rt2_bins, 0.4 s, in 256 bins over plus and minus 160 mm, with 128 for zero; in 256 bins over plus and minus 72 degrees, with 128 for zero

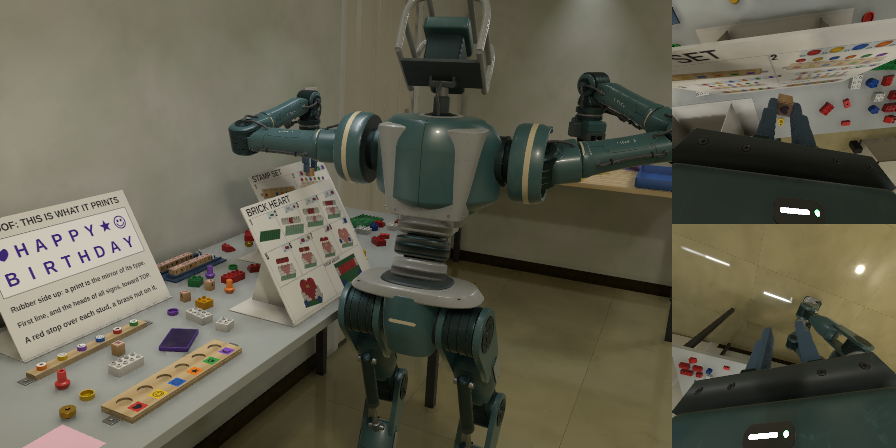R 339 -300 345, 1 1 -100, -88 -48 -1, 31. L 318 493 263, 2 -3 -100, 92 -38 3, 19. Base. Camera -1436 -425 633, 87 41 -27, 43 -90 2

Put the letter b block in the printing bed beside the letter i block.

0 128 128 128 128 128 128 183 128 196 157 124 124 138 230 128 128 128
